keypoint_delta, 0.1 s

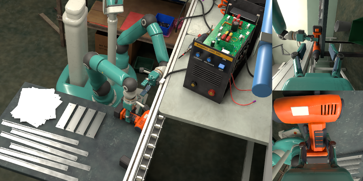R 70 1629 1281, 6 100 -4, -50 -1 -86, 42. L 137 1635 1480, -57 0 -82, 0 100 0, 72. Camera 2342, 4 74 67, 100 -6 0

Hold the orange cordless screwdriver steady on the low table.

R509491525500499491508501510 L500500500500500501500500501
